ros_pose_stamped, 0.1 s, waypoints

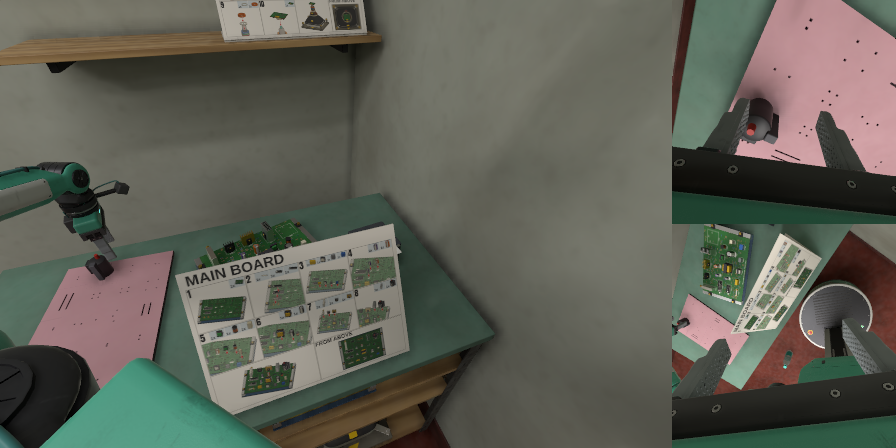R 459 76 1499, 8 18 -98, -4 -98 -19, 110. L 351 827 892, 0 0 -100, -49 -87 0, 66. Base. Camera 129 42 1441, 68 35 -65, 45 -89 0
right_pose: {position: {x: 0.4592, y: 0.0756, z: 1.4988}, orientation: {x: -0.995, y: 0.022, z: -0.038, w: 0.093}}
right_gripper: {position: 0.1100}
left_pose: {position: {x: 0.3509, y: 0.8273, z: 0.8921}, orientation: {x: -0.968, y: 0.252, z: 0.003, w: 0.001}}
left_gripper: {position: 0.0659}
base: {forward: 0.0000, left: 0.0000, turn_left: 0.000}

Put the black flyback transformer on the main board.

right_pose: {position: {x: 0.4590, y: 0.0754, z: 1.4989}, orientation: {x: -0.995, y: 0.021, z: -0.037, w: 0.089}}
left_pose: {position: {x: 0.3300, y: 0.8602, z: 0.8890}, orientation: {x: -0.918, y: 0.397, z: 0.005, w: 0.002}}
